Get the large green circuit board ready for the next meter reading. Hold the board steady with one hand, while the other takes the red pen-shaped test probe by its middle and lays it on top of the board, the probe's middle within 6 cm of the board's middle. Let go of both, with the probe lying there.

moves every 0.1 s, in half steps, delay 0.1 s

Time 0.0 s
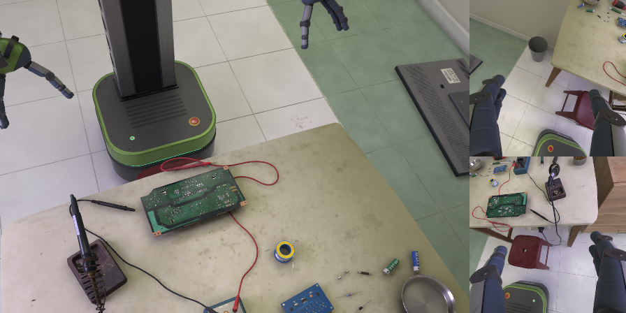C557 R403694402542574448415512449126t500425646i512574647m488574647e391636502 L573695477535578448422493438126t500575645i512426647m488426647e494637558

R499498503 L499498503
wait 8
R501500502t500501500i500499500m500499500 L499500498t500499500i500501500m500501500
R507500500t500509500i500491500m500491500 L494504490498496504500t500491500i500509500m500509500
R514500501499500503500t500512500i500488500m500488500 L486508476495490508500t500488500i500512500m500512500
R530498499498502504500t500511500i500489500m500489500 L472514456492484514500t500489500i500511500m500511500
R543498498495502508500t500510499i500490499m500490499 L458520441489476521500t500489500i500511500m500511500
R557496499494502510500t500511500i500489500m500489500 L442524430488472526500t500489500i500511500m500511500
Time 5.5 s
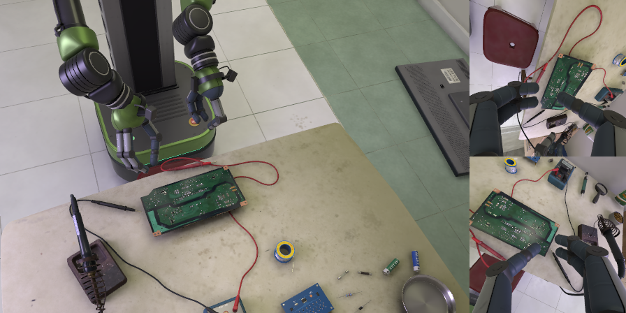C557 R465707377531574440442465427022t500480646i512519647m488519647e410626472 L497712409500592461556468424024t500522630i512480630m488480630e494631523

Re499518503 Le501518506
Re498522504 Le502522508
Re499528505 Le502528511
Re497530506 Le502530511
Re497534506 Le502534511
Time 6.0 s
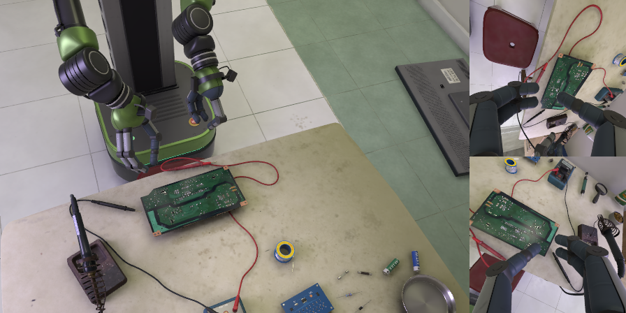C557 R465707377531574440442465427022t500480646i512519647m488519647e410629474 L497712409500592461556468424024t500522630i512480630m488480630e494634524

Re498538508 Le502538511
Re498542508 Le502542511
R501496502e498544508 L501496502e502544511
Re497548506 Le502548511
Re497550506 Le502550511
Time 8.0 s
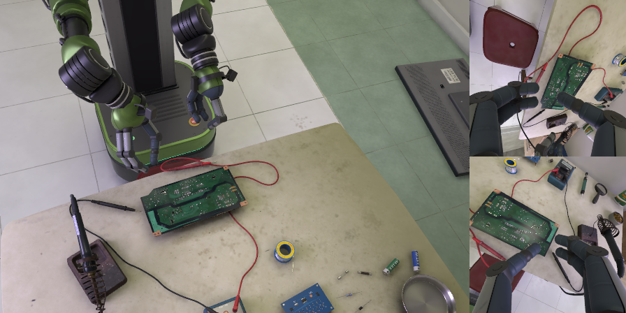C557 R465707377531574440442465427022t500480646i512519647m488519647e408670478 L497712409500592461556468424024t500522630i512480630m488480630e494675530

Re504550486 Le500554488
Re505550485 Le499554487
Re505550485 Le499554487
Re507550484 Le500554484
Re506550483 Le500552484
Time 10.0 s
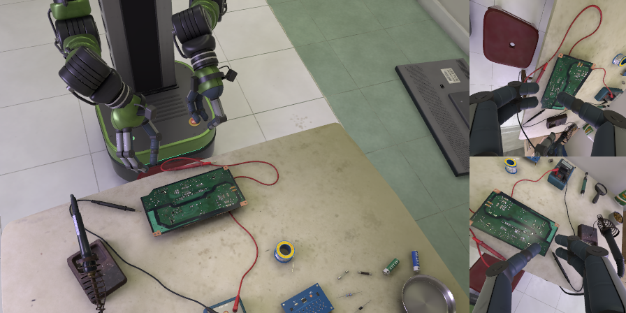C557 R465707377531574440442465427022t500480646i512519647m488519647e412702468 L497712409500592461556468424024t500522630i512480630m488480630e493708519

hold
hold
hold
R505506492502500499500 L497504499500502500500
R511516479504498500500 L494508494502502499500
R518534459509496499500 L490516487504504500500
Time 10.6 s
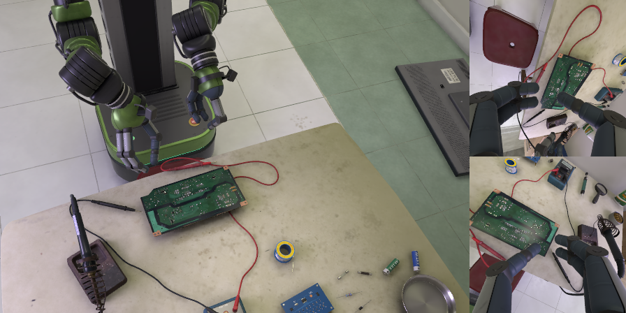C557 R465707377531574440442465426022t500480646i512519647m488519647e412703467 L497712409500592461556468424024t500522630i512480630m488480630e493709519

R526554445513494499500 L486524480506508499500
R527576440516494500500 L481534476510510497500
R526592445519492500500 L478542471510514497500
R519594461 L478548471512514497500
R512586477 L479556473512516497500
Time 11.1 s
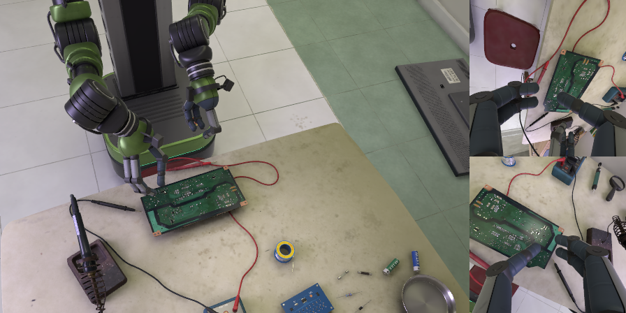C557 R470718367533579448445472422022t500480646i512519647m488519647e414697459 L494717405500594465552471420024t500522630i512480630m488480630e493708516

R504570491 L480556475512516497500
R502554499 L483558480512514497500
R499540503500500500500 L485554483512510497500
R500528504 L490548487512508497500
R500518504 L495534491
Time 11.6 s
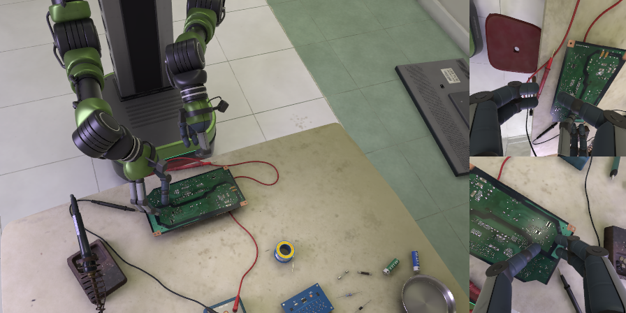C557 R471732364533581452446474420022t500480646i512519647m488519647e415696458 L490729400499597474543477413024t500522630i512480630m488480630e492706511

R498512504 L497524495507502500500
L499514498
Rt500498501 L500508500503500501500
Rt500497501
R498510501
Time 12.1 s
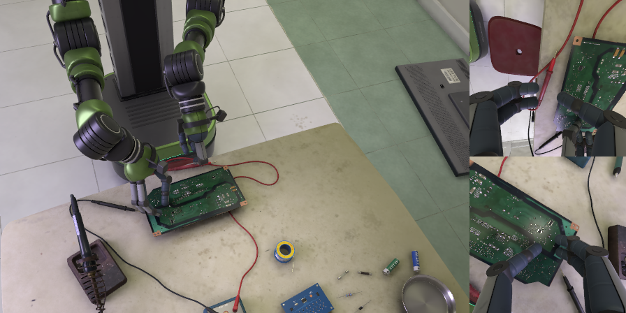C557 R472734364534581452446475420020t500482645i512519647m488519647e415696458 L490734399499598479542481411024t500522630i512480630m488480630e492705509

Rt500496502
hold
Rt500495502
hold
Rt500494502 L498502497502500499500t500498499
R497510502 L492506491509502499500t500496498i500502499m500502499
Rt500494502 L489516486517504497500t500499499i500501500m500501500
Rt500493502 L488532484527506498500t500498499i500502499m500502499
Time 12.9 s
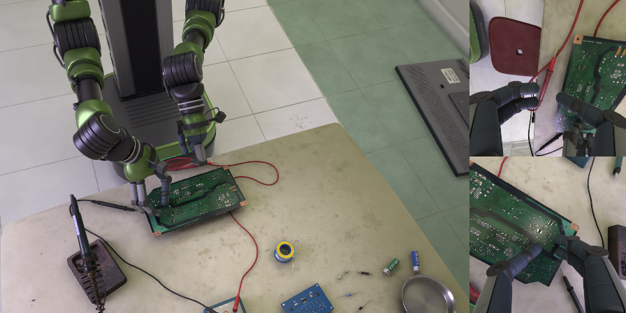C557 R471733364534580452446475420021t500482645i512519647m488519647e415696458 L489735398499598482541484410021t500519628i512481630m488481630e491703507

L493540488528506497500t500499501i500502501m500502501
Rt500493502 L496542493522504498500t500499500i500501500m500501500
Rt500493502 L499536498513504499500t500497499i500502499m500502499
L500530500506502499500t500499500i500501500m500501500
L501522502t500498499i500502499m500502499
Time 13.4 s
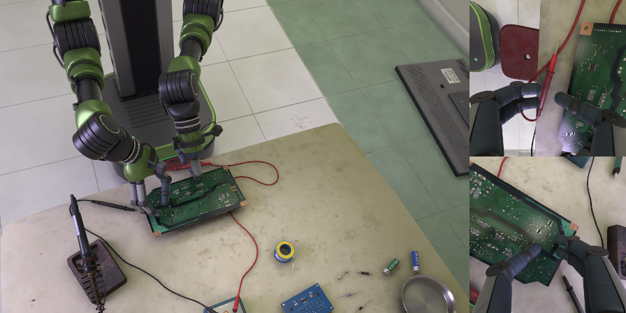C557 R471733364534580452446475420021t500481645i512519647m488519647e414696458 L488742396500600496538496407018t500517628i512483630m488483630e490699500

Rt500493503 Lt500500501i500500501m500500501
Rt500492503 L500506500t500501501
hold
R499512503t500492502 Lt500497501i500503500m500504500
Lt500496501i500504500
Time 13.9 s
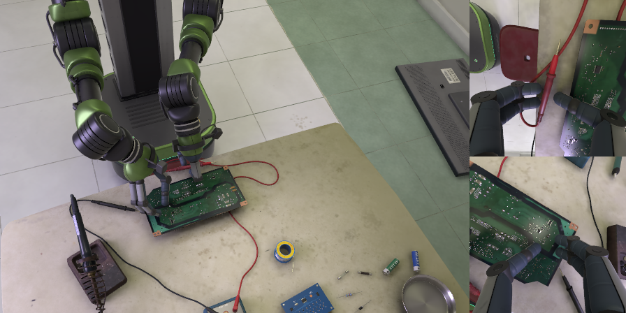C557 R471733364534580451446475420022t500481646i512519647m488519647e414696458 L488744396500600496538496407016t500517629i512483630m488483630e490698500

Lm500505501
Lt500496500i500504500m500505500
Rt500492502 Lt500496500i500504500m500505500
Lt500501501i500504501m500500499
Rt500491502 Li500504501m500499500
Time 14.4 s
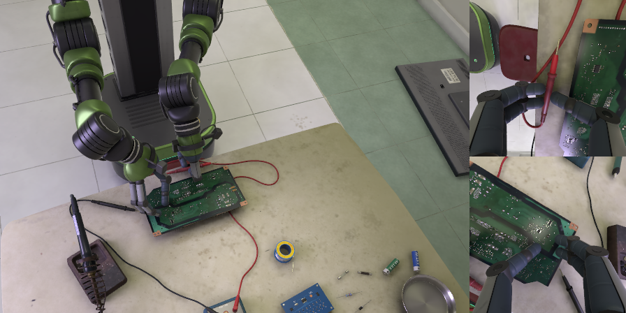C557 R471733364534580451446475420022t500481645i512519647m488519647e414696458 L488744396500600496538496407006t500512629i512489630m488489631e490698500

Lt500499500i500500499m500501500
Lt500497499i500501499m500503499
L501504502t500495498i500502498m500505498
Li500502499
L499500503
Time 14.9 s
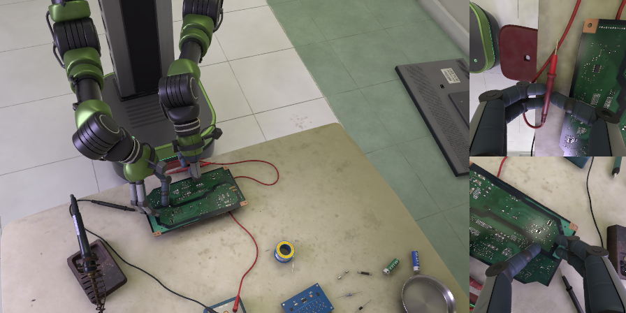C557 R471733364534580451446475420022t500480645i512519647m488519647e414696458 L488744396500600496538496407004t500511629i512490630m488489630e490698500

L499494503
L501480502496500500500
L503466501489500502500
L502454499478500502500
L502450496469500502500
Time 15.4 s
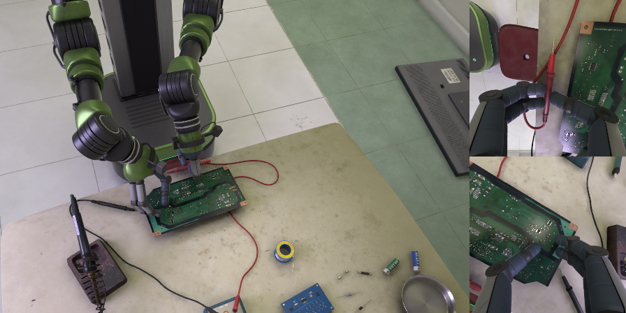C557 R471733364534580451446475420022t500480645i512519647m488519647e414696458 L488740396500600492538492408003t500510628i512490630m488490630e491700502

L501452495469500502500
L501460495473500502500
Rt500491503 L501474495
hold
hold
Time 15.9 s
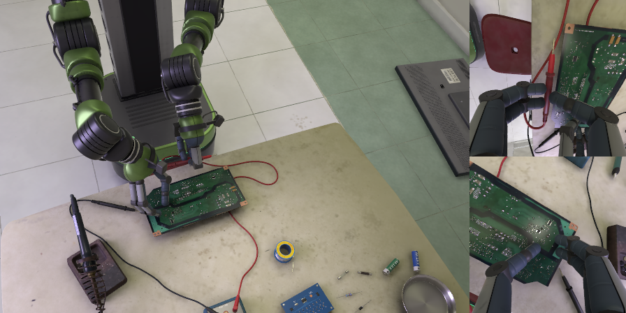C557 R471733364534580451446475420022t500480645i512519647m488519647e414696458 L488733395499597476538479410003t500510628i512490630m488490630e491703507

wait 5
L500502500
hold
hold
Rt500490502
hold
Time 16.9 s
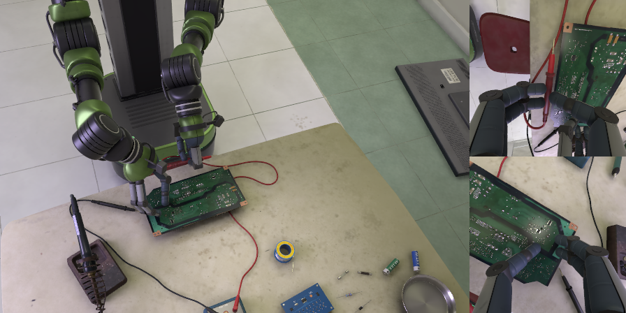C557 R471733364534580451446475420022t500480646i512519647m488519647e414696458 L488733394499597476538478410003t500510628i512490630m488490630e491703507

hold
L503496501494500497500
L503494498487500494500
L504490495475502489500
Rt500491502 L505486492466504485500
L507486491461506481500
L506486490457508479500
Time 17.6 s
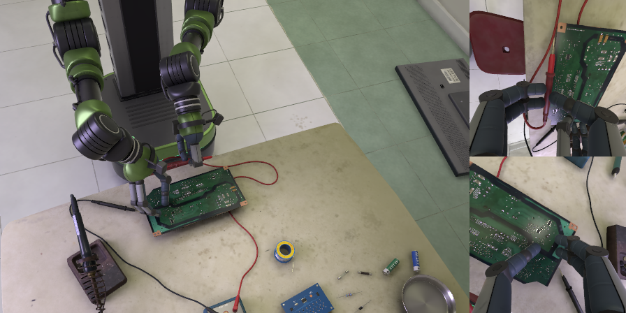C557 R471733364534580451446475420023t500480645i512519647m488519647e414696458 L489732393503594466536467413003t500510628i512490630m488490630e491706511

L507486489457512474500
L506488487457514474500
L508490486458518472500
L508492486460520472500
L508494486464524470500
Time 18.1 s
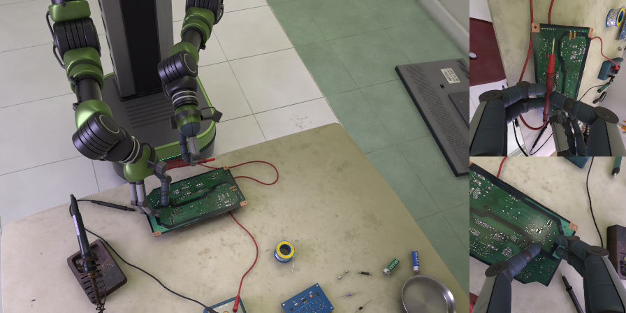C557 R471733364534580451446475420022t500480645i512519647m488519647e414696458 L490729390514579441522439424003t500510628i512490630m488490630e491710521

L510494485467526471500
Rt500491503 L509496483470530469500
L509496483473532470500
L506498487480528475500
L504498491486524480500
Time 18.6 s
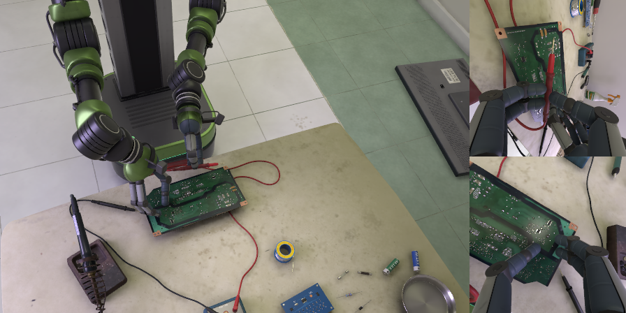C557 R471733364534580451446475420022t500480645i512519647m488519647e414696458 L492727386516561422495422438003t500510628i512490630m488490630e493712526

L502500492491518485500
L505498492492516486500
L507496491492516486500
L507498489492522482500
L508500486493530476500
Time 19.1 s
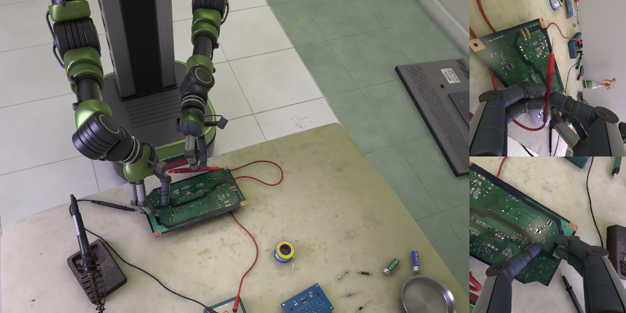C557 R471733364534580451446475420022t500480646i512519647m488519647e414696458 L493727384511552415476419447003t500510628i512490630m488490630e495713527

L509502483497536472500
L508502482501540469500
L507504480503542470500
Rt500490502 L507504480507542468500
L508508482510542471500
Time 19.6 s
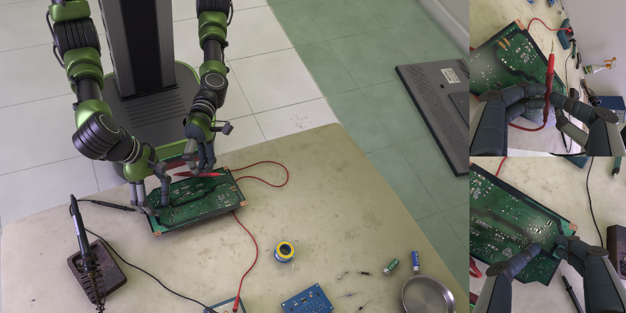C557 R471733364534580451446475420022t500480646i512519647m488519647e414696458 L494727380501549413452424456003t500510628i512490630m488490630e498711523

L508508482515540470500
L506510483518540471500
L504510484522538471500
L502512485525536471500
L502512487529534474500
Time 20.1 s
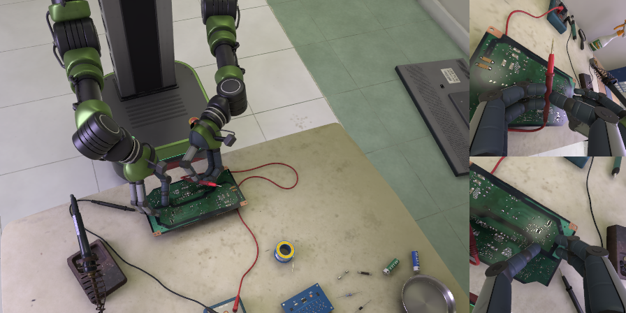C557 R471733364534580451446475420023t500480645i512519647m488519647e414696458 L494729377489558419428439467003t500510628i512490630m488490630e502707513

L502514487532532476500
L500512488535532477500
L498514489538530478500
L497514490542528480500
L497514490543526482500
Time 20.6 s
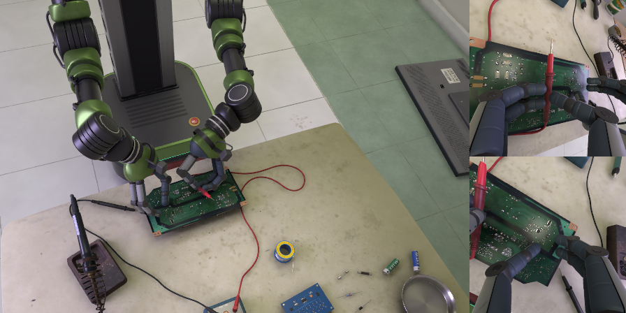C557 R471733364534580451446475420023t500480645i512519647m488519647e414696458 L494733374484577439411461475003t500510628i512490630m488490630e506696497

L497514490545522485500
L496514493542518492500
L496514493537510496500
Rt500491503 L496512498530506499500
L497508499522502501500
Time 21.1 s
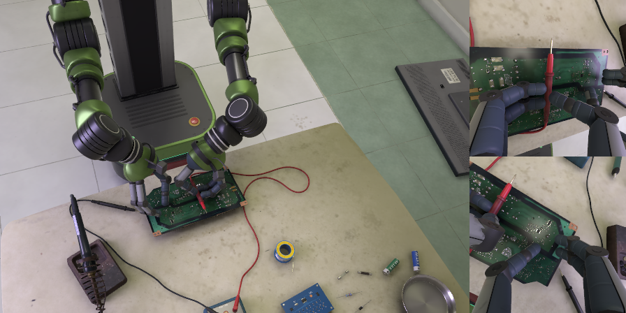C557 R471733364534580451446475420023t500480645i512519647m488519647e414696458 L493736373484591462406474478003t500510628i512490630m488490630e507682483

hold
L500502500507500500500
hold
hold
Lt500498499i500503499m500502500
